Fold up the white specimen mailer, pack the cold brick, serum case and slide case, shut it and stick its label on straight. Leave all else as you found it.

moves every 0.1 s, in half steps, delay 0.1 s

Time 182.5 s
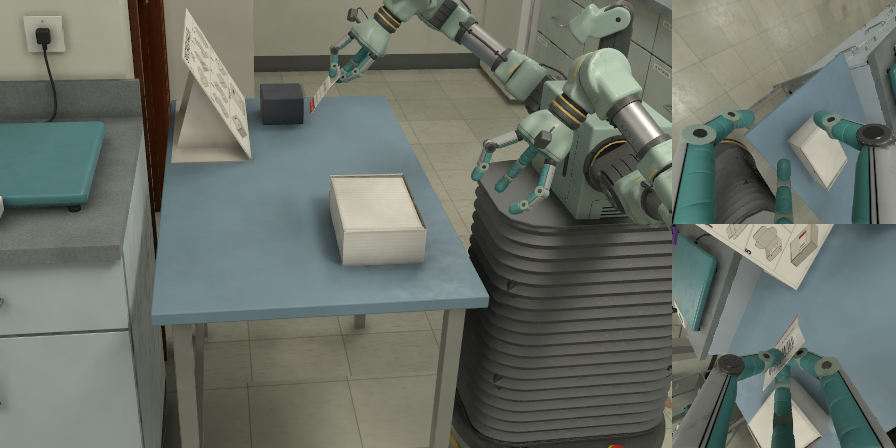C529 R505658700436577492576564509000t500489645i506502645m495501646e564634768 L570657566442581493420441491075t500546646i540477647m461477646e641649526

R544510365
R543522366499500502500
R543530366
R541534368
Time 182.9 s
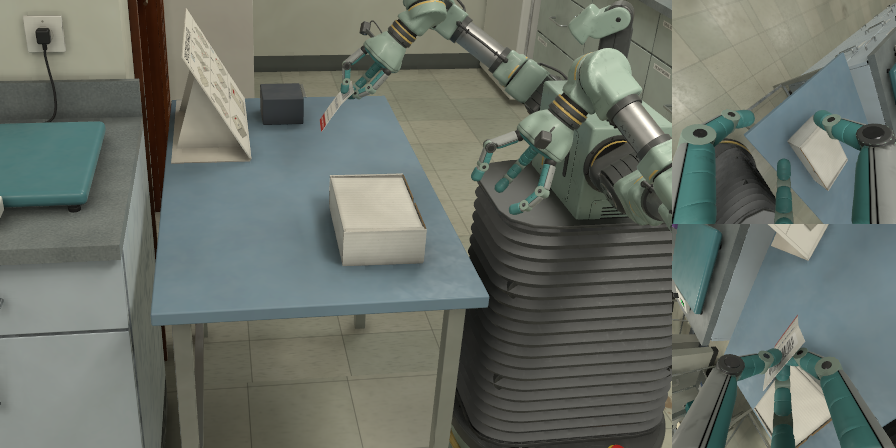C529 R511660681436577492576564509000t500489645i506502645m495501646e559630755 L570657566442581493420441491075t500546646i540477647m461477646e641649526

R543536369499500502500
R542536371
R542536371
R540536369499498502500
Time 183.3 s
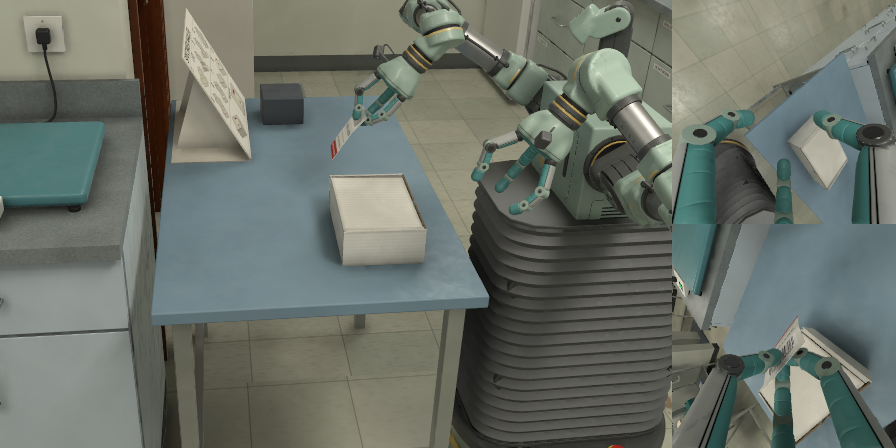C529 R518667656436576492576565509000t500489645i506502645m495501646e552628730 L570657566442581493420441491075t500546646i540477647m461477646e641649526

R540534377
R530524412
R518514453499500502500
hold
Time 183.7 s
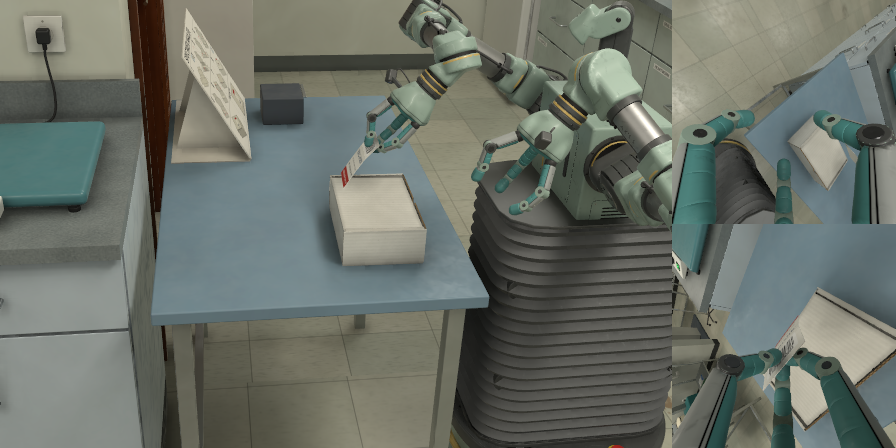C529 R522672640435576492575565510000t500489645i506502645m495501646e552629715 L570657565442581493420441491075t500546646i540477647m461477646e641649526

hold
hold
hold
hold
